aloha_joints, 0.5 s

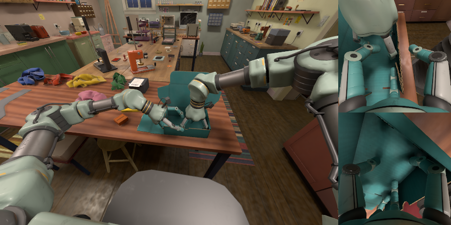R joints 113 13 -125 95 -86 71 45, 492 -51 17, -1 0 -100, -100 -7 1, 72, tips 0 -44 147, 39 22 147, -37 22 147. L joints 74 45 -78 111 -82 52 -113, 453 18 70, -1 -84 -54, -87 -25 42, 71, tips 0 44 147, 38 -21 146, -36 -25 146. Torso joints 289. Base. Camera 104 12 470, 73 11 -68, 14 -99 0
[1.290, 0.789, -1.366, 1.943, -1.423, 0.902, -1.971, 0.50, 0.000, 0.044, 0.147, 0.038, -0.021, 0.146, -0.036, -0.025, 0.146, 1.977, 0.223, -2.184, 1.663, -1.506, 1.246, 0.784, 0.50, 0.000, -0.044, 0.147, 0.039, 0.022, 0.147, -0.037, 0.022, 0.147, 0.289, 0.000, 0.000, 0.000]

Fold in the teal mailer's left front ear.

[1.346, 0.795, -1.392, 1.910, -1.483, 0.928, -1.888, 0.50, 0.000, 0.044, 0.147, 0.038, -0.022, 0.146, -0.037, -0.021, 0.147, 1.951, 0.215, -2.199, 1.669, -1.529, 1.217, 0.820, 0.53, 0.000, -0.046, 0.147, 0.031, 0.023, 0.148, -0.047, 0.024, 0.149, 0.288, 0.000, 0.000, 0.000]
